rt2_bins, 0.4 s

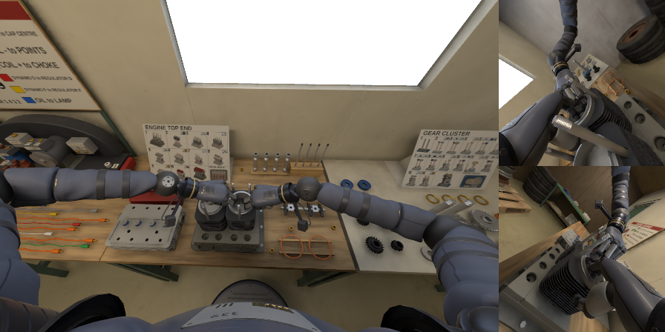R 414 -7 168, 19 30 -93, -8 95 29, 21, tips 15 32 123, 22 70 124, 5 66 125, -10 40 58, -21 40 53. L 413 89 193, 20 -31 -93, 3 95 -31, 14, tips 14 -34 123, 23 -65 125, 6 -62 125, -10 -42 59, -22 -41 53. Base. Head 2 49. Camera 127 1 741, 65 2 -76, 3 -100 0

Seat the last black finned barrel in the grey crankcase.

0 128 128 128 128 128 128 222 128 131 129 129 122 128 129 121 128 128 129 134 127 127 133 128 128 128 128 128 128 224 128 128 128 128 128 128 128 128 128 128 128 128 128 128 128 128 128 128 128 128
